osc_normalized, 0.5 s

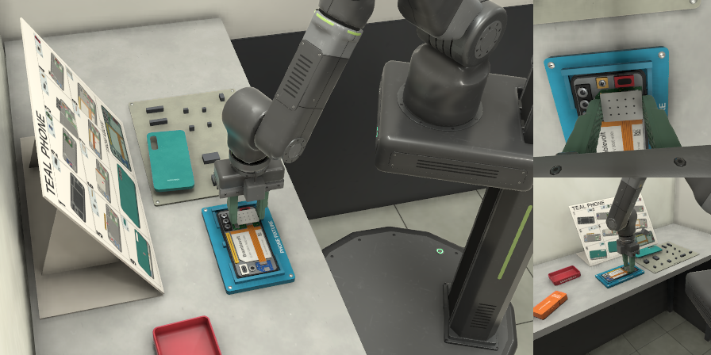R 389 293 29, -1 0 -100, -91 -41 1, 39. Camera 285 1229 1060, 6 -71 -71, -99 -14 6

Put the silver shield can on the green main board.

[-0.006, 0.002, -0.032, 0.000, -0.006, -0.001, 0.02]
